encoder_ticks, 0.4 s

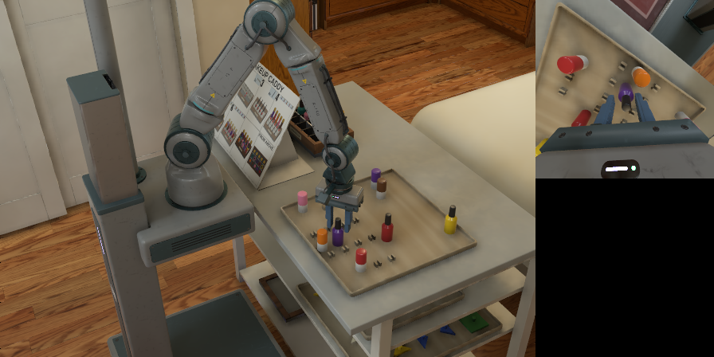R joints 29 28 -13 130 18 23 -95, 364 -241 71, 0 0 -100, -62 78 0, 36. Torso joints 487. Camera -311 -1345 1161, 33 74 -59, 90 -44 -5
2376,2368,1901,3530,2251,2306,965,36,487

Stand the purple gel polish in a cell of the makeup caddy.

2374,2369,1898,3529,2250,2307,966,0,487
